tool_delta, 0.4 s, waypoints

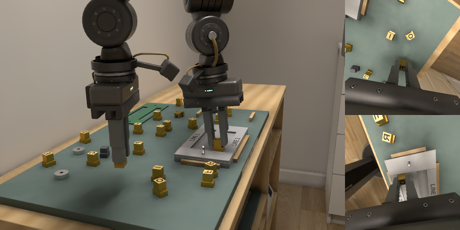R 86 251 679, 11 99 -4, -93 12 36, 15. L -91 218 542, 0 100 0, -14 0 -99, 15. Base. Camera 307, -1 28 96, 100 3 0

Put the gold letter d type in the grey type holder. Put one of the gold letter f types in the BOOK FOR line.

R500497503487500500485 L500500500500500500485 B500500500
